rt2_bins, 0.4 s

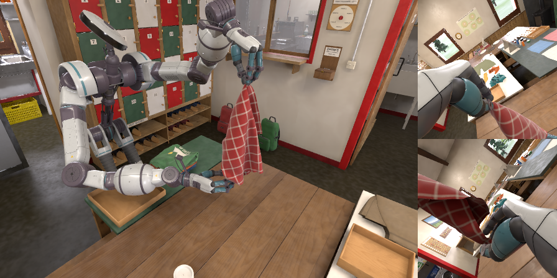R 929 12 241, 43 90 0, 90 -43 0, 25, tips 21 36 153, 30 80 155, 6 81 155. L 964 32 676, 18 -1 -98, -98 5 -18, 0, tips 22 -48 153, 29 -65 155, 6 -60 154. Base. Camera 1380 -661 902, -56 66 -51, 76 65 2

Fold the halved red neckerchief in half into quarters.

0 129 129 129 128 128 128 235 128 131 128 128 124 128 128 124 128 128 128 128 128 128 128 255 128 128 128 128 128 128 128 128 128 128 128 128
